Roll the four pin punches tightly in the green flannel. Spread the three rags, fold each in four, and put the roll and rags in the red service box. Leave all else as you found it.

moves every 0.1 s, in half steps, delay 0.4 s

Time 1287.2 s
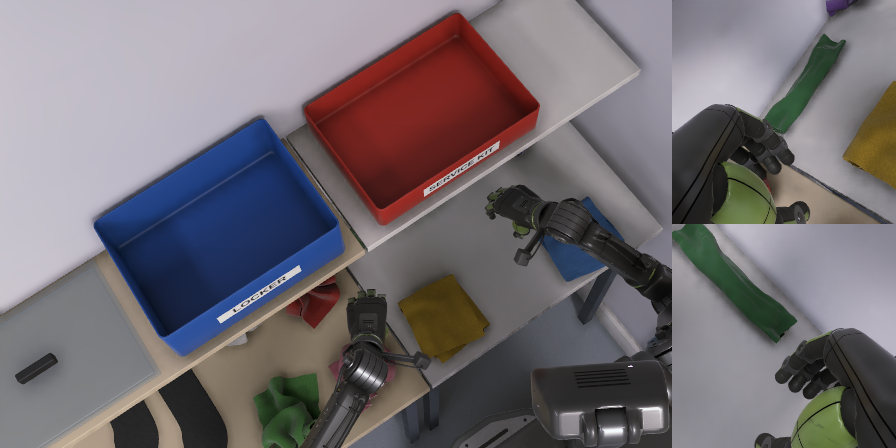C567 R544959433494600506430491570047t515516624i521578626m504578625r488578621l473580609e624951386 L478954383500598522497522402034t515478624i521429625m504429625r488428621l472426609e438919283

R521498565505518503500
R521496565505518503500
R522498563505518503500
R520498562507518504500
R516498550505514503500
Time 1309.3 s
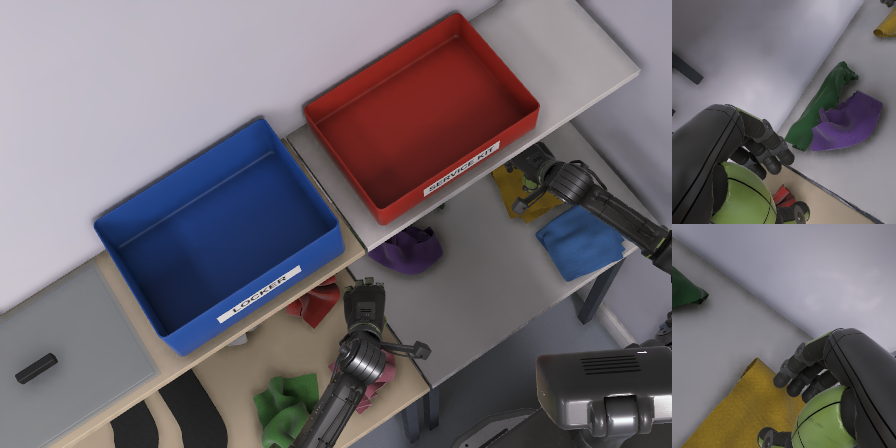C567 R552963459494599510451489587037t515521625i521573626m504573625r488573622l472575609e629928390 L478936383500598522497522402034t515478624i521429625m504429625r488428621l472426609e438901283

R474492453503506502500
R482494467502504501500
R490494481
hold
hold
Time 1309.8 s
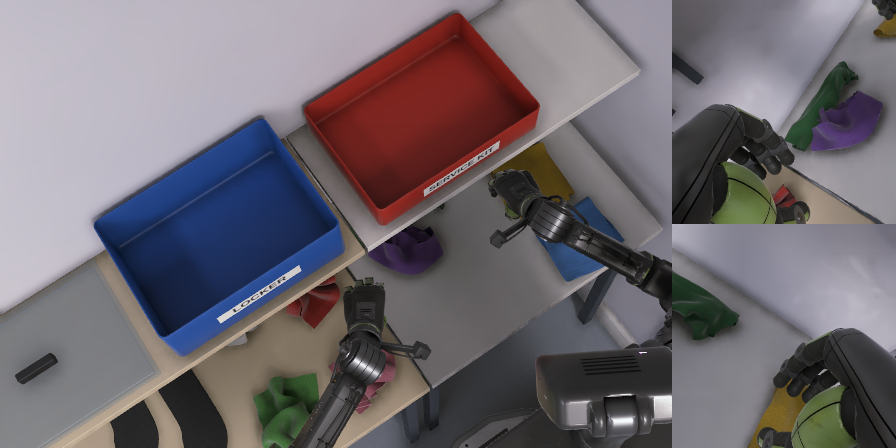C567 R543961445493599514458484589037t515521625i521573626m504573625r488573622l472575609e624935383 L478936383500598522497522402034t515478624i521429625m504429625r488428621l472426609e438901283

hold
R504498500 L508508511500496500500t500495500i500504500m500505500r500505500l500505500
R507496499503498499500 L514520524498492499500
R510496499 L520534539496488500500t500495500i500504500m500505500l500505500
R513496498502498501500 L525542550493484501500t500500499i501500500m500501500r500503500
R515496497 L529546555494484499500t501492498i500504499m500502499
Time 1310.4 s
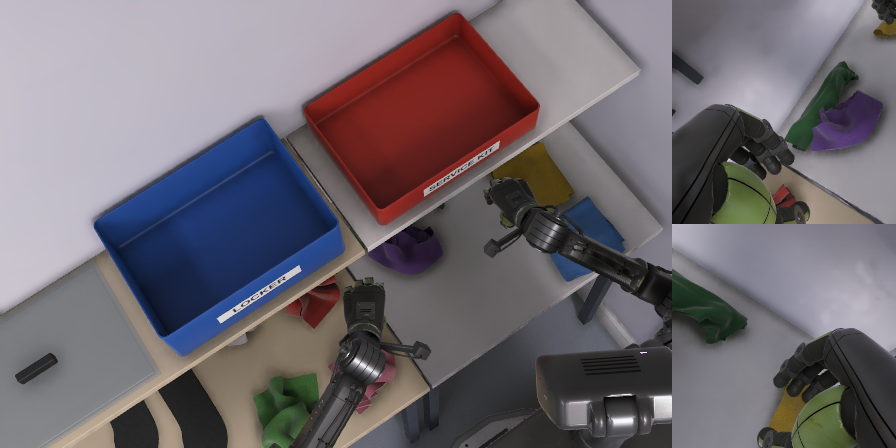C567 R541960440492599515459483590037t515521625i521573626m504573625r488573622l472575609e622937381 L478936383500598522497522402034t515478624i521429625m504429625r488428621l472426609e438901283

R515494497502500501500 L527544554494484499500t500499500i500503500m500501500
R514492496502498501500 L525542553494482499500t501491498i500505499m500503499
R514494496502498501500 L524542555494480499500t501482494i500509497m500506498
R514494496502498501500 L522540558491480500500t499503501i500499501m500499501
R513494498 L521538560492482498500t500498500i500501500m500501500
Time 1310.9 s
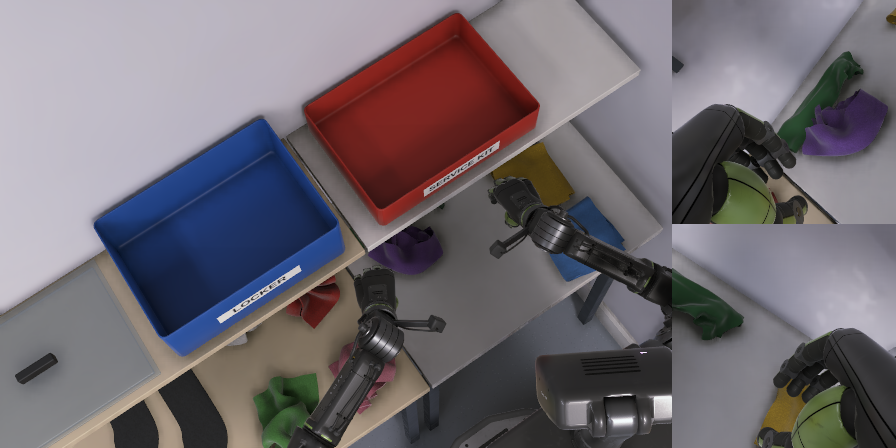C567 R543959440492598516458482589037t515521625i521573626m504573625r488573622l472575609e625936380 L484946395499599517509517402023t515472624i521433625m504434625r488434621l472432609e445910298

R513494498502498501500 L520534559494482499500t499512504i500495502m500497501
R514494496504498500500 L518534554492482498500
R514494496 L514532545492486498500m500498501
R513494498502500501500 L510532531496490500500
R511494497502498501500 L505532519498494499500e524500523
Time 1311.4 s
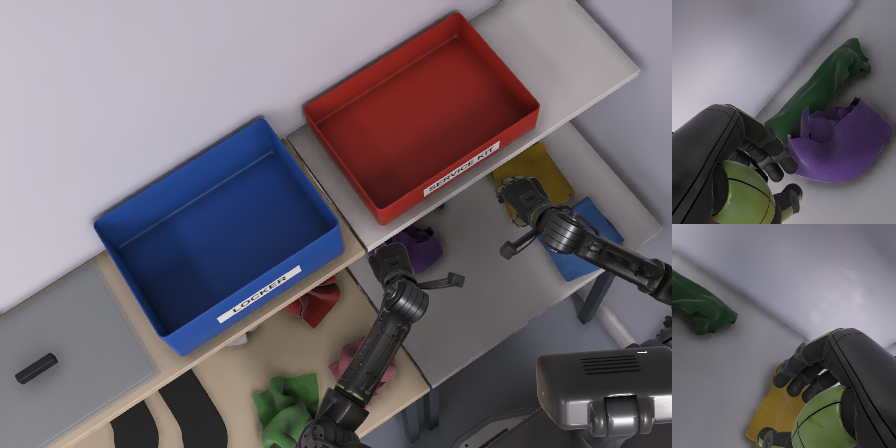C567 R547958440491598518457480588037t515521625i521573626m504573625r488573622l472575609e630935380 L490958411498600509526509404012t515465623i521438625m504437625r488435621l472432609e458918316

R512494495 L502530508497496498500
R512492495502498501500 L498526503
R511494497 L500528500498500499500
R509494496502500501500 L501522498
R508494498503500499500 L499516497
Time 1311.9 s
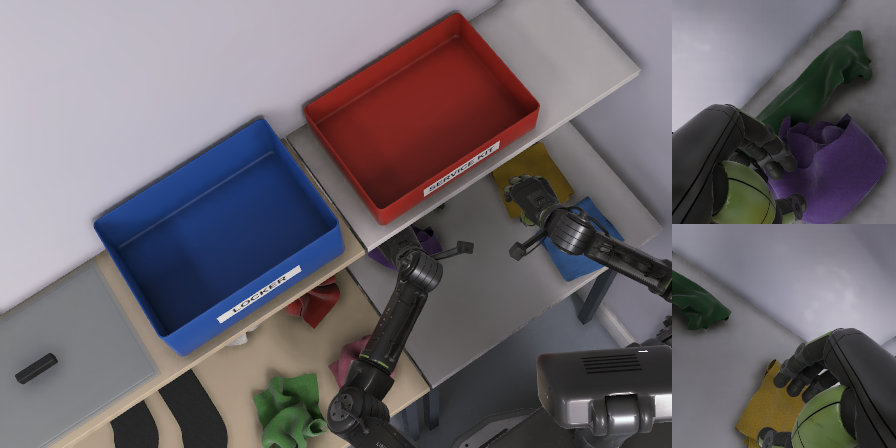C567 R551957440490597520456478587037t515521625i521573626m504573625r488573622l472575609e634934378 L494968422499600502537502407020t515470624i521436625m504435626r488435621l472432609e470919328

L498506499500500500500
Lt500501500
hold
hold
L499498497
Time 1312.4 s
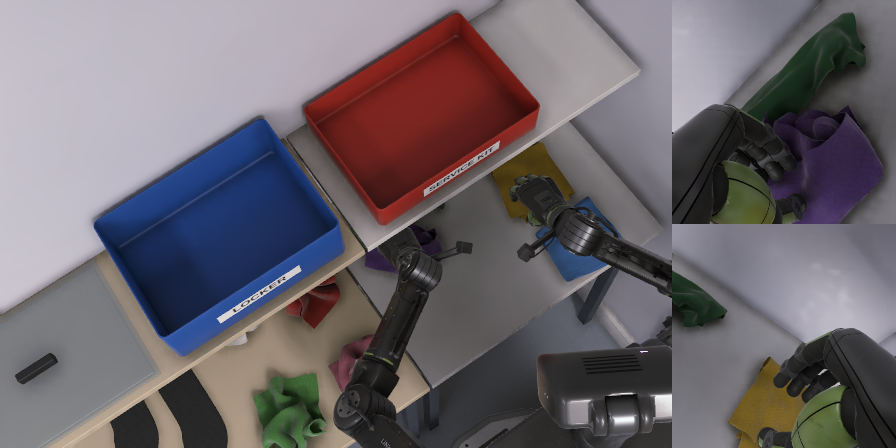C567 R553956439489597521455476586037t515521625i521573626m504573625r488573622l472575609e638932377 L494974423500600500538500408020t515470624i521436625m504435626r488435621l472432609e472920329

hold
R498498495
Lt500501500
R497498496
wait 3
L499500497
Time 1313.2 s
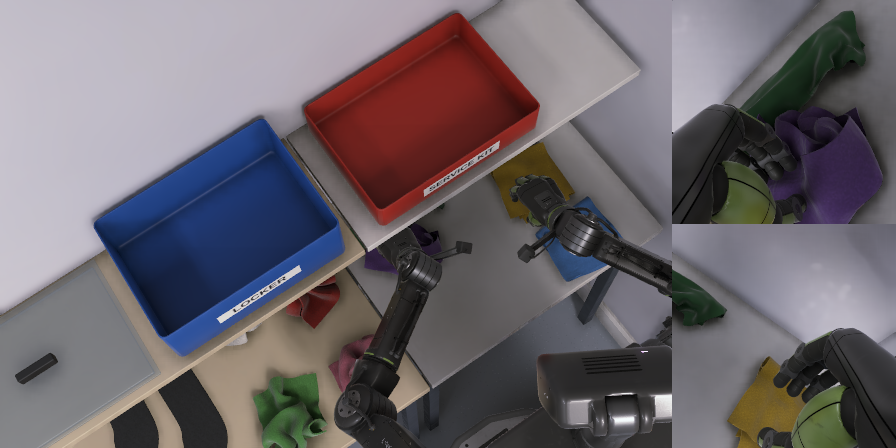C567 R554956439490597522455476586037t515521625i521573626m504573625r488573622l472575609e638933377 L493975423500600500538500408021t515471624i521435625m504435626r488435621l472432609e473920329

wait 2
L499500497
hold
L499500497t500499500
hold
L501500498
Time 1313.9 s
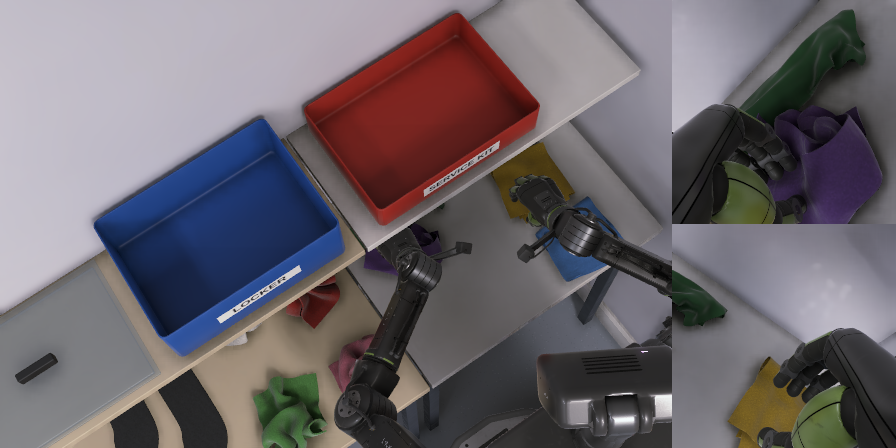C567 R553956439490597522455476586037t515521625i521573626m504573625r488573622l472575609e638933377 L493975423500600500538500408021t515472624i521435625m504435626r488435621l472432609e473920329

hold
Lm500500499
hold
hold
L499498497
L501498494
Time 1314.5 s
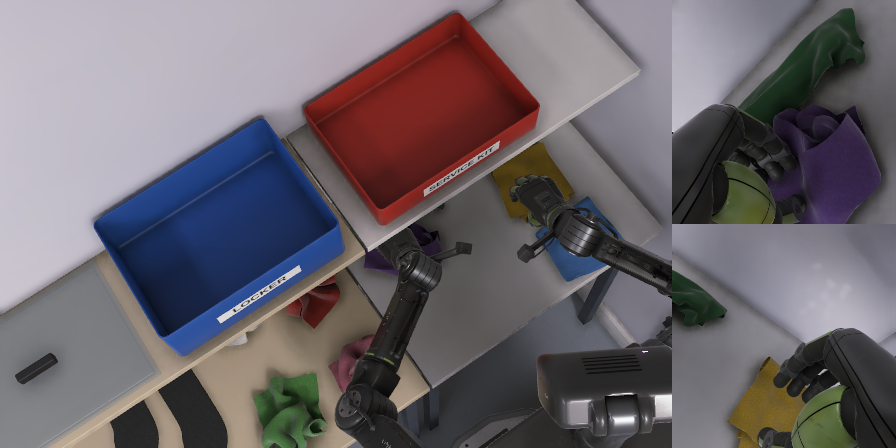C567 R553956439490597522455476586037t515521625i521573626m504573625r488573622l472575609e638933377 L493976423500600500538500408021t515471624i521435625m504435626r488435621l472432609e473920329

L505500491m500500501
L510500487
L516500484
L519500478
L519500478
L518500480
L518500480
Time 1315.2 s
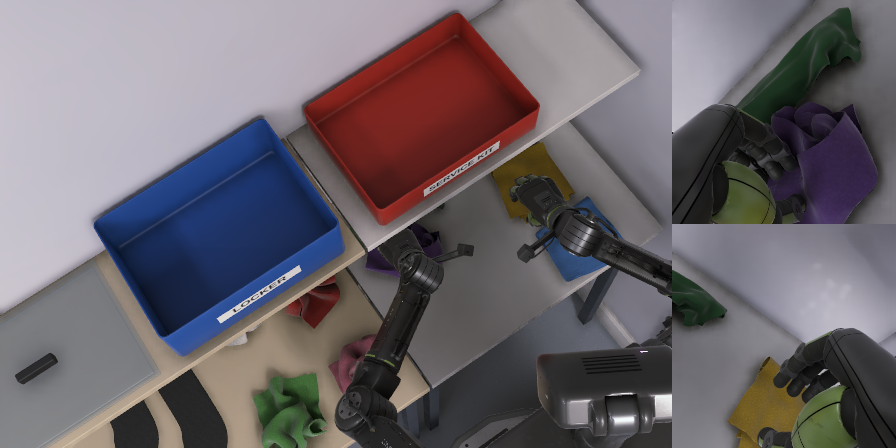C567 R553956439490597522455476586037t515521625i521573626m504573625r488573622l472575609e638933377 L495976422500600500538500408021t515471624i521435625m504435625r488435621l472432609e473921328

L515500481498500499500
L513500485
L510500490
hold
Lt500501500m500501499
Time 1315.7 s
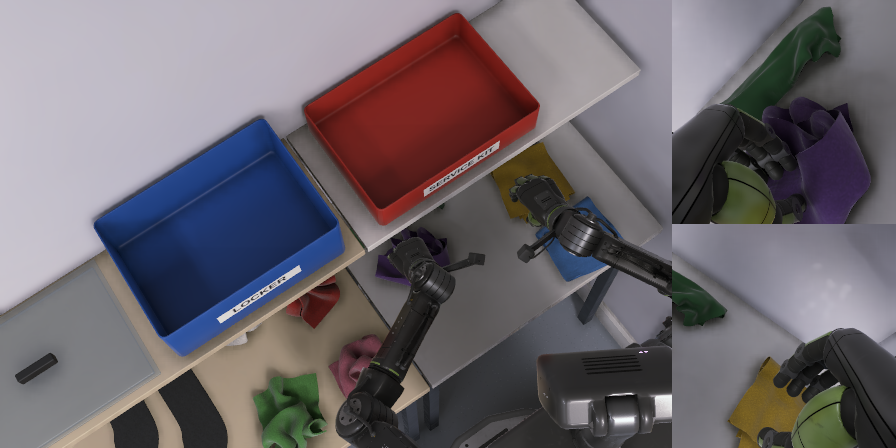C567 R553956439490597522455476586037t515521625i521573626m504573625r488573622l472575609e638933377 L499976418500600500538500408021t515471624i521435625m504435626r488435621l472432609e473924326

L499500497
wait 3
B499500500
Lm501500501 B497500500
B496500500
B495500500
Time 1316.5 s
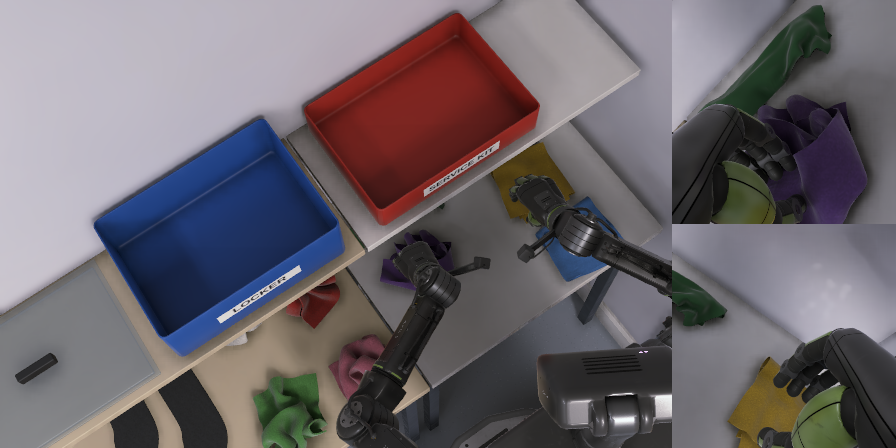C567 R553956439490597522455476586037t515521625i521573626m504573625r488573622l472575609e638933377 L502976415500600500538500408021t515471624i521435625m504436625r488435621l472432609e473924325

B494500500
Lt501500501 B494500500
Lm499500500 B493500500
B492500500
B491500500
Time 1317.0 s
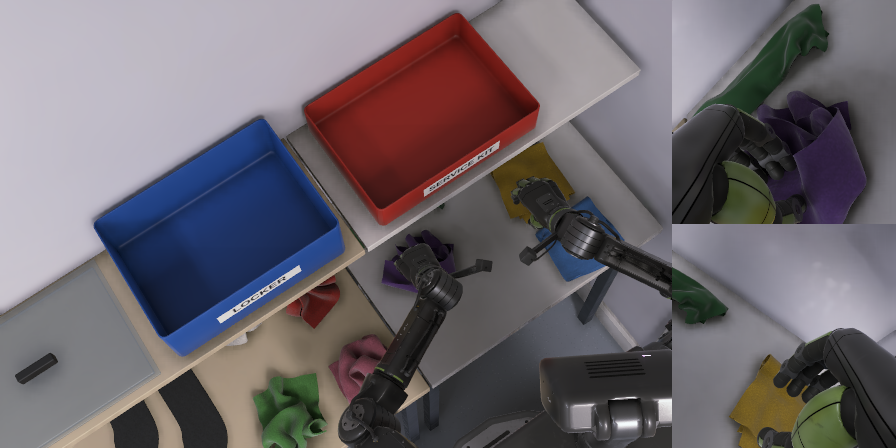C567 R554956438490597522455476586037t515521625i521573626m504573625r488573622l472575609e638933376 L503976414500600500538500408021t515471624i521435625m505436625r488435621l472432609e474924324

B490500500
B490500500
Lt500501500 B490500500
B490500500
B489500500
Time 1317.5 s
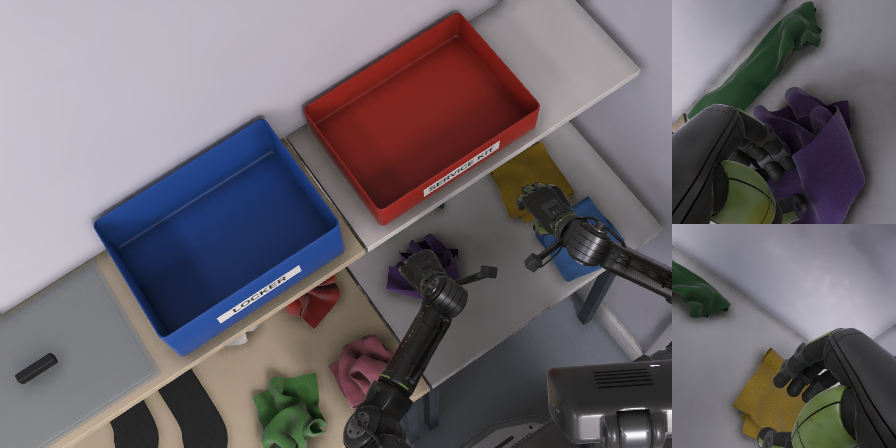C567 R557956434490597522455476586037t515521625i521573626m504573625r488573622l472575609e641933373 L505976410500600500538500408020t515471625i521435625m504435625r488435621l472432609e476924320

Lt500501499m500499500 B489500500
B490500500
B491500500
B491500500
B491500500
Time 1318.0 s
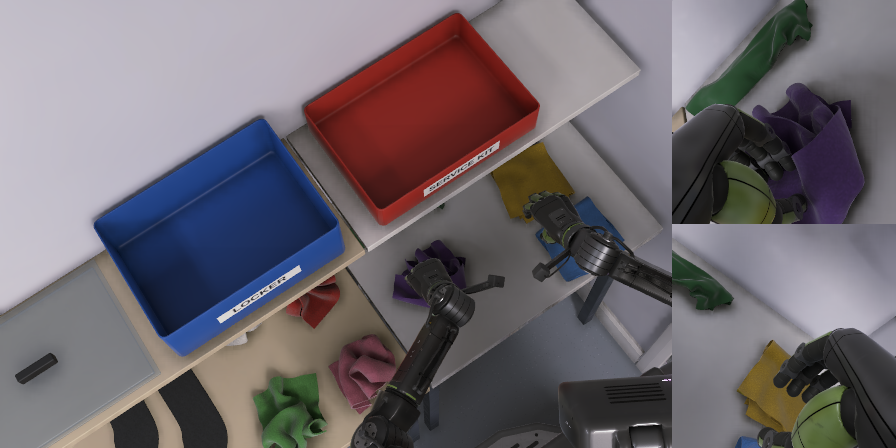C567 R560956430490597522455476586037t515521625i521573626m504573625r488573622l472575609e644933368 L508977406500600500538500408021t515471625i521435625m504435625r488435621l472432609e479924315

Lt500498500i500502500m500501500r500505500l501506500 B492500500
Lt500493498i500504499m500502499 B493500500
Lt501488497i500507498m500503499 B494500500
Lm500503499r500503500l500502500 B496500500
Lt500495499i500503499 B497500500
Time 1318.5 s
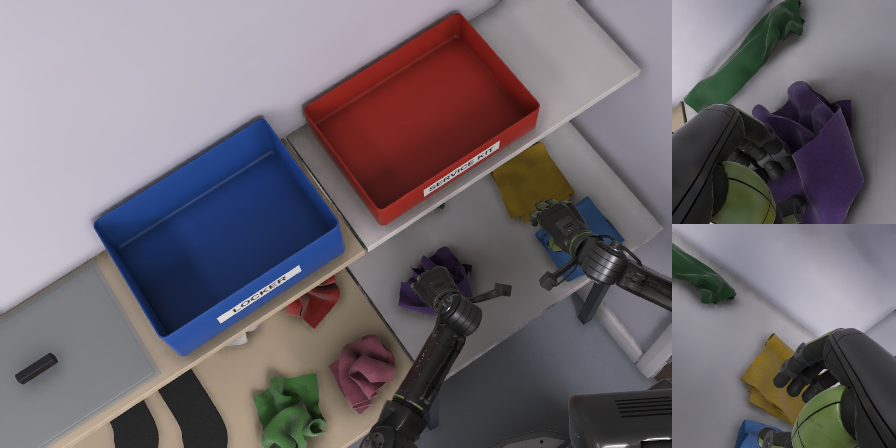C567 R562956426490597522455476586037t515521625i521573626m504573625r488573622l472575609e647933363 L511977402500600500538500408022t515471624i521435625m504435625r488435621l472432609e482924311

Lt500501501m500501500l500502500 B497500500
Lt499504502i500498501r500501500
Lt499505502m500500501r500501500
Lr500502500l500501500
Lt500503501l500502500
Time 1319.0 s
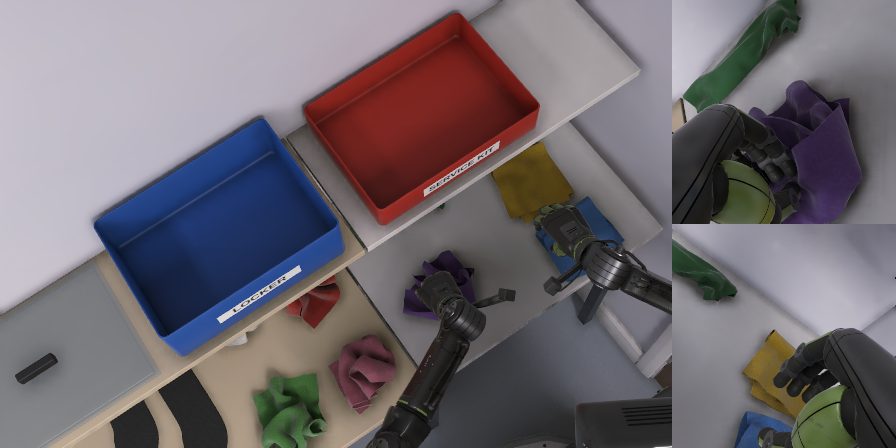C567 R564956423490597522455476586037t515521625i521573626m504573625r488573622l472575609e648933361 L513977399500600499538499408006t516461621i521442624m504438624r488441621l473438609e484925309

Lr500502500
Li500499501
Lt500502500
hold
Lm500501500
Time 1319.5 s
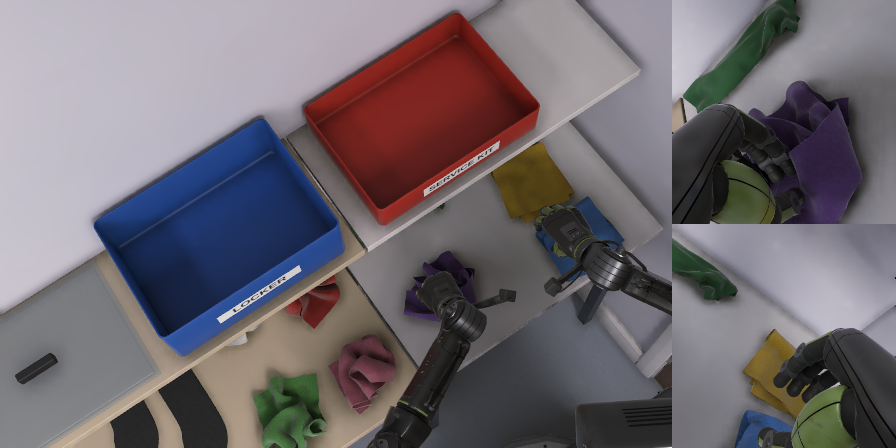C567 R564956423490597522455476586037t515521625i521573626m504573625r488573622l472575609e649933361 L513977399500600500538500408011t515465623i521440624m504438625r488443622l473441609e484924308

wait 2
L497484496502502501500m500499500r500499500l500499500
L492468493503502502500t500504501i500495501m500496501r500494500l499494500
L487454490506504501500t500507501i500492501m500493501r500490500l499489500
L481448485508506502500t500508501i500491500m500492500r500490500l500491500
L473450478510508503500r500491500l501491500
L465460473510510503500
L458468469509512500500
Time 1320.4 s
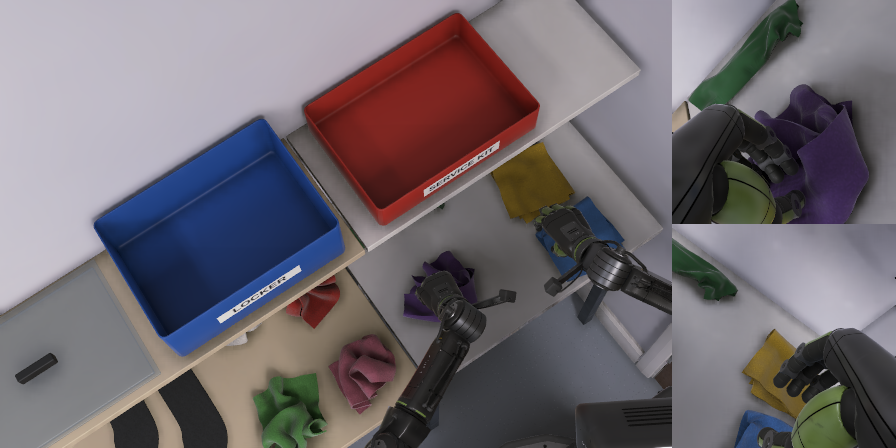C567 R564956423490597522455476586037t515521625i521573626m504573625r488573622l472575609e649933361 L513975398499600500537500407014t515468624i521440625m504439625r488443621l473441609e483924308

L451474465509514500500e448480450
L449478464510514503500
L451478465510512503500
L458482472506510501500
L471488479504508500500
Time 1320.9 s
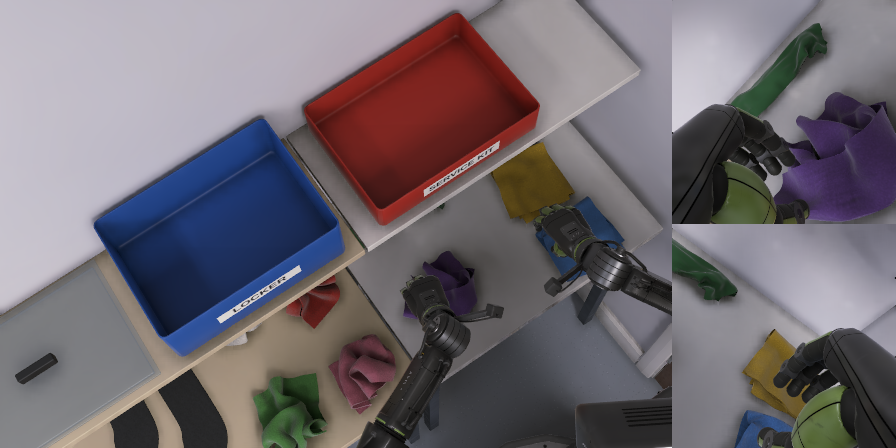C567 R564956423490597522455476586037t515521625i521573626m504573625r488573622l472575609e649933361 L505963394497600508530509405031t515476625i521430625m504430625r488430621l473428609e472921299

L485492489
L496496495
hold
hold
L503500504499508502500t500495500i500505500m500505500r500505500l500504500
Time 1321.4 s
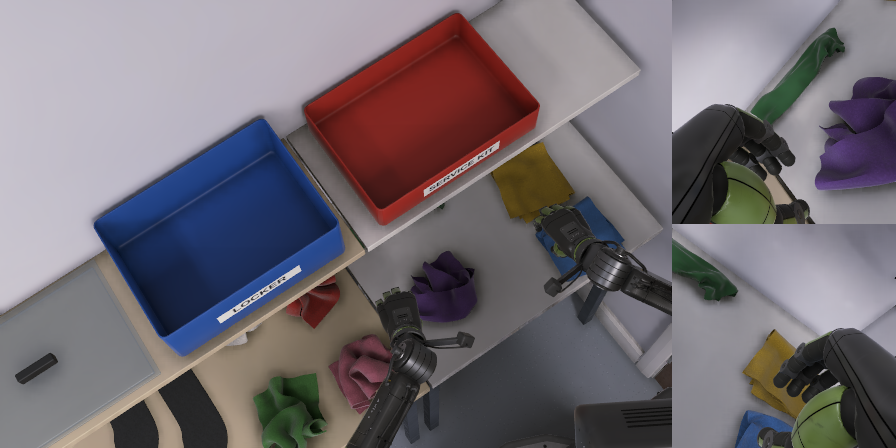C567 R564956422490597522455476586037t515521625i521573626m504573625r488573622l472575609e649933361 L492957385497599517519517403031t515476625i521430625m504430625r488430621l473428609e461916285

L503502511499516502500
L504502518497522501500l500505500
L506504522496528500500t500491498i500503499l500502500
L507504524496532500500t500499500i500501500
L505504524495532502500
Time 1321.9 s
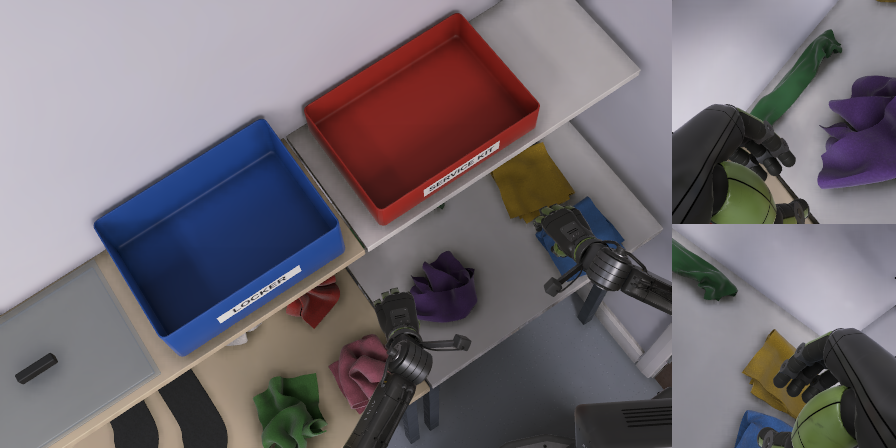C567 R564956423490597522455476586037t515521625i521573626m504573625r488573622l472575609e649933361 L492957385497599517516517403030t515475625i521431625m504431625r488431621l473428609e461916285

L505502524496530500500
L507504524496530500500t500502500e498470536
L507504524496532500500
L507502524496532500500
L506504522496532503500
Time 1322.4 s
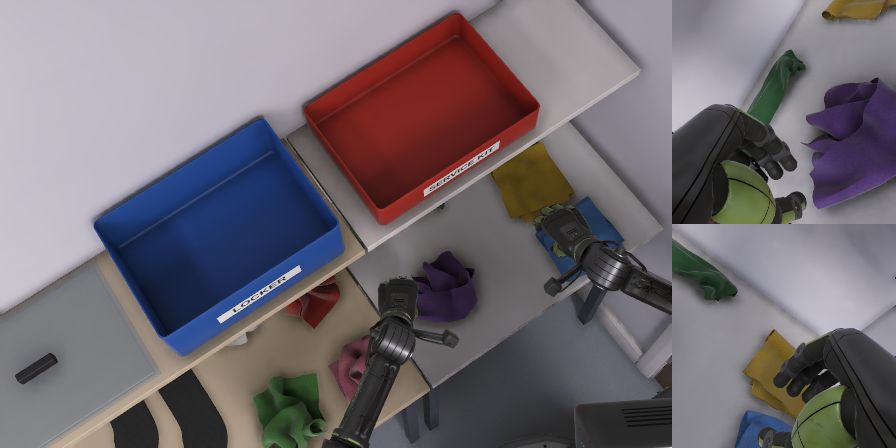C567 R564956423490597522455476586037t515521625i521573626m504573625r488573622l472575609e649933361 L493959392500599512490512401019t515469624i521435625m504435625r488435621l473432609e459910291

L506506522496532503500
L507508520496532503500
L507508520497532501500
L507510520497532501500
L507510520496532503500
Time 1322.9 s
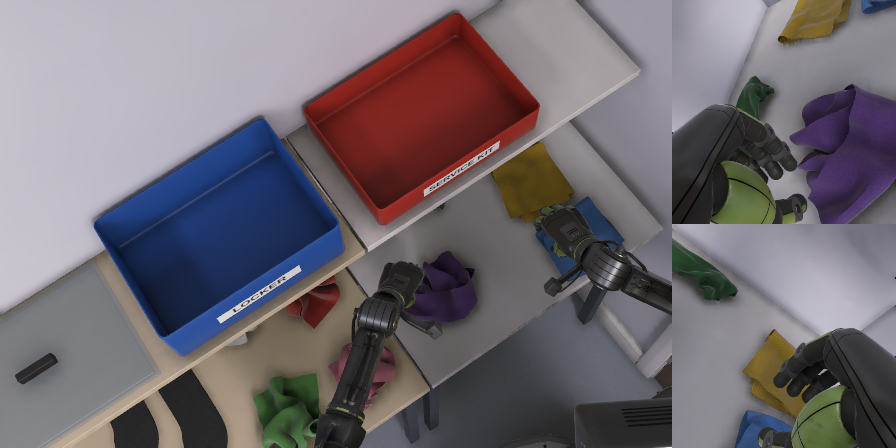C567 R564956423490597522455476586037t515521625i521573626m504573625r488573622l472575609e649933361 L495961399502600508461508408021t515471624i521435625m504435625r488435621l473432609e461904302

L507510520498532503500
L506510517498532503500
L505512516498530503500
L505512516498526503500
L504514514499522502500
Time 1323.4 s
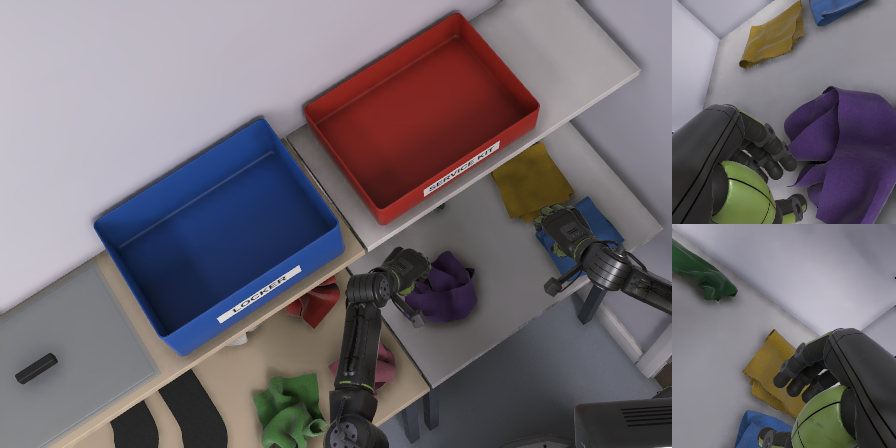C567 R564956423490597522455476586037t515521625i521573626m504573625r488573622l472575609e649933361 L496964406502600503433503426021t515471624i521435625m504435625r488435621l473432609e470904313

L505516507499518502500
L503514499
L500512496
L497506494500500500500e531488518
hold
